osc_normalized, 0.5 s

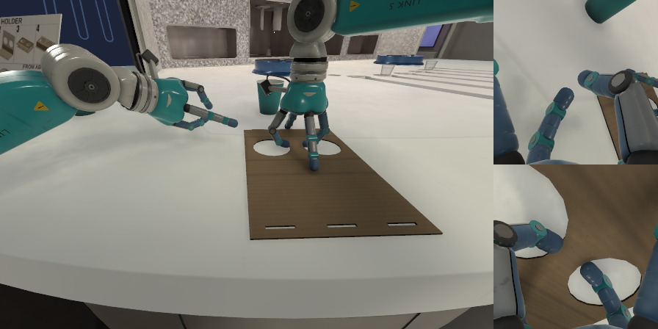R 523 -104 949, -1 -1 -100, 4 -100 1, 26, tips 0 -24 111, 95 0 109, 0 15 111, -94 0 111. L 587 91 1003, 71 -57 -41, 27 -32 91, 11, tips 0 12 123, 95 0 110, 0 -12 123, -95 0 110. Base. Head 0 31. Camera 166 0 1125, 85 0 -52, 0 -100 0

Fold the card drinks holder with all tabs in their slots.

[0.038, 0.027, 0.014, 0.000, 0.000, 0.000, 0.31, 0.000, -0.025, 0.000, 0.001, 0.000, -0.007, 0.000, 0.072, 0.000, -0.012, 0.000, -0.017, 0.000, 0.000, 0.000, 0.000, 0.000, 0.000, 0.84, 0.000, 0.000, 0.000, 0.000, 0.000, 0.000, 0.000, 0.000, 0.000, 0.000, 0.000, 0.000, 0.000, 0.000, 0.000, 0.000, 0.000]
